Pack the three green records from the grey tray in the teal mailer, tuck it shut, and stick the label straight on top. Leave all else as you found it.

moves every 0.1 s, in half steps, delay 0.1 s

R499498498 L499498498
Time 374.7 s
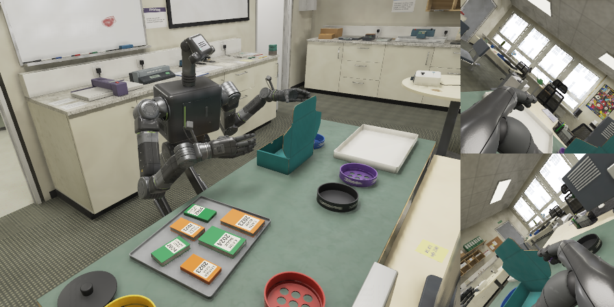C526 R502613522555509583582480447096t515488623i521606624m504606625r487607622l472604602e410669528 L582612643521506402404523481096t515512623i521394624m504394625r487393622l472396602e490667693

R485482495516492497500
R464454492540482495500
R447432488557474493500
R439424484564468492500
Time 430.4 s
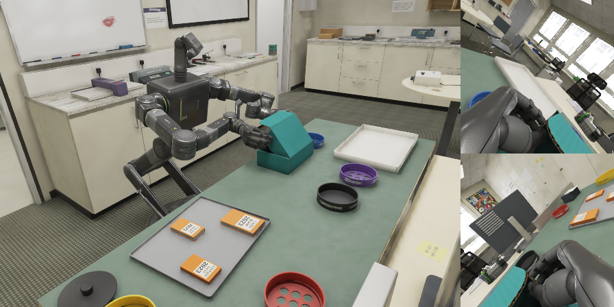C526 R533629552595517474475493403001t515539623i521556626m504555625r487556621l472556609e447626528 L566628593545517412411507455002t515461623i522444625m504445625r487443621l473440609e543635697

L493516498501506492500t500501500i501500500m500499500r500499500l500499500e485524513
R503504503 L496504495503504497500t500502500i500499500m500499500r500498500l500498500
Lt500502500i500499500m500498500r500497500l500497500
Lt500503500i499499499m500498500r500497500l500497500
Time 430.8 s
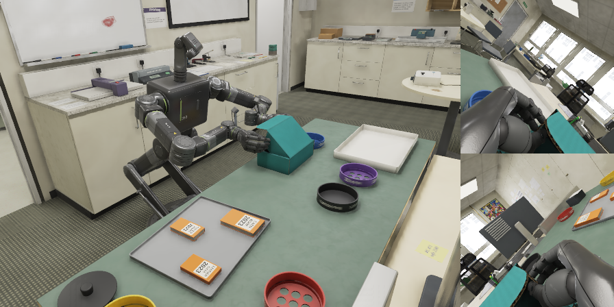C526 R532631552596511475476490404001t515539623i521556626m504555625r487556621l472556609e446628529 L565631594544512411410512457006t515463623i523440626m504444625r487442621l473439609e541637699

Lt500506500i500496499m500493499r500494500l500494500
Lt500506501i499496500m500491500
Lt500505501i499496500m500491500
Lt500503501i498498500m501494500
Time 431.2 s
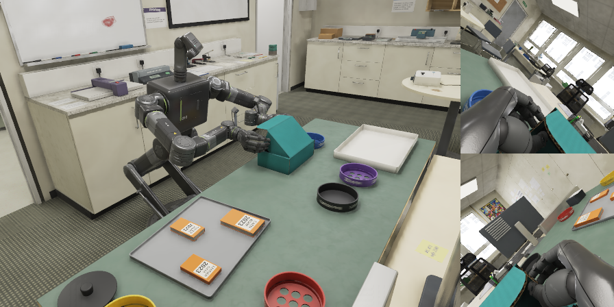C526 R532631553596511475476490403001t515539623i521556626m504555625r487556621l472556609e446628529 L565631594544512411410512458019t515468624i522434626m504435625r487436621l473433609e541637699

L499502498t500503500m500499500r500499501l500499500
L486506517500506500500t500502500m500502500e487506527
Rt500508497i499490496 L470510542501512502500t500503500i499500499m500501500r500498500l500498500e473506563
L482502568507524505500i500500499e463468614
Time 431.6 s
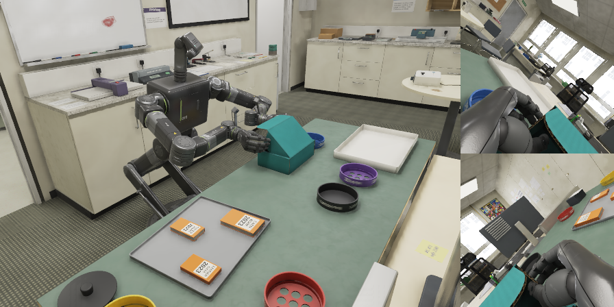C526 R532631553596512475476490403001t515539623i521556626m504554625r487556621l472556609e446628529 L564632595541513410409511460023t515471624i520433625m504433625r487434622l473432609e539638705

L509490582513536510500t500503500i501499500m500498500r500497500l500497500e461404645
L529470567522536516500t500503500i501498501m500498500r500497500
L532454544527530522500l500498500
L530440519531524524500t500504500i500497500m500497500r500496500l500497500
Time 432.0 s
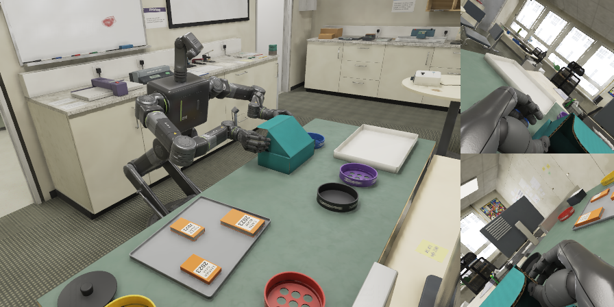C526 R533631553596512475476489403001t515539623i521555625m504554624r487556621l472556609e446629529 L565630609520525405402507481028t515475624i521431625m504432625r487431621l473429609e533618727

L524434503534518521500m500497500r500497500l500497500
L518430490534516518500
L501430470539520511500t500503500i500497500m500496500r500497500l500496500
L478432450544526502500i500497500m500497500l500497500
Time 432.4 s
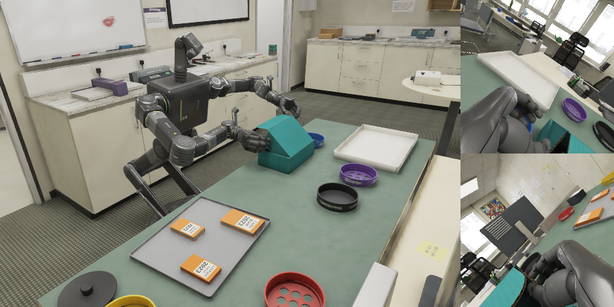C526 R533631553596512475477489403001t515538623i521555625m504554624r487556621l472556609e446629529 L569618609504547412400496493034t515478624i521429625m504429625r487428621l472426609e537612724

L458438433549532492500t500505500i500495500m500495500r500495500l500495500e567490384
L449448425549534484500e562476373
L445462421550534481500t500505500i500495500m500496500r500495500l500495500e552468371
L444480419548534480500m500497500
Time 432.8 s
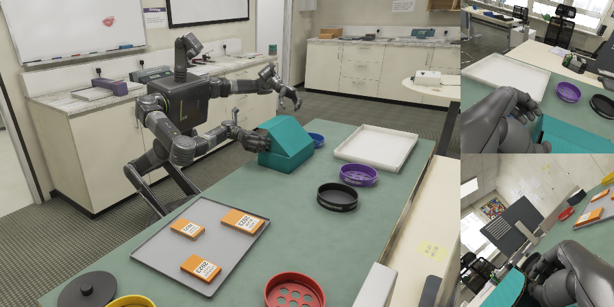C526 R533631553596512475477490403001t515538623i521555625m504553624r487556621l472556609e446629529 L561608597491573432401501514044t515482624i521424625m504424625r487423622l472421609e549609700

L444492419548534480500t500505500i500496500m500496500r500496500l500496500
L444498419548534480500i500497500m500496500r500497500l500497500
Rt500505499i500496499m500499500 L444500419547534481500t500503500i500497500r500497500l500497500
R499502498500498503500t499500500i500499500m500499500e494510500 L444500419547534481500
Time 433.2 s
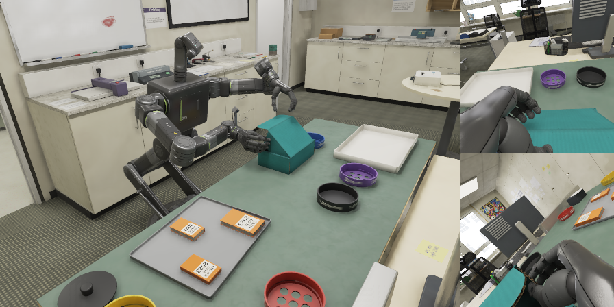C526 R533631553596512475477490403001t515538623i521555625m504553624r487556621l472556609e446628529 L551607582490592462408506538053t515487624i521419625m504419625r487419622l472416609e552601674

R484506506498492504500t500499500i500501500m500501500r500501500l500501500e479524494 L443502422547534481500t500501500m500499500
R460512518500486503500t500498500i500502500m500502500r500502500l500502500e458544491 L445504426545532482500
R436508508502476506500t500501499i500499499m500500499r500501500l500501500e418550473 L455512441535524486500
R422496477506466513500t500501500i500500499m500501500r500501500l500501500e368538448 L470526468519514492500
